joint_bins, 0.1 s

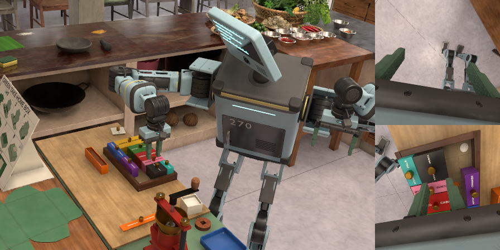R joints 121 70 -85 127 -87 95 3, 405 -314 913, 0 0 -100, 81 -59 0, 30. L joints 151 66 -81 123 -58 112 -116, 355 306 1104, 1 0 -100, 0 -100 0, 110. Torso joints 361. Base. Camera 1802 228 1875, -84 -25 -48, -33 94 9

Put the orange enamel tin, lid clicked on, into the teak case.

127 115 129 110 126 129 123 70 128 128 128 128 128 128 128 255 128 128 128 128
